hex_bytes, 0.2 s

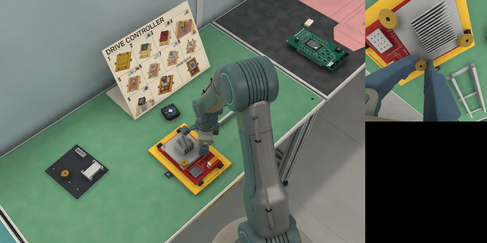R 82 1225 817, 0 99 11, 5 -11 99, 22. Base. Camera 1273, 0 80 60, 100 -1 0

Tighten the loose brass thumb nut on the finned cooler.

7E97F780A8097D9953FF3800800800
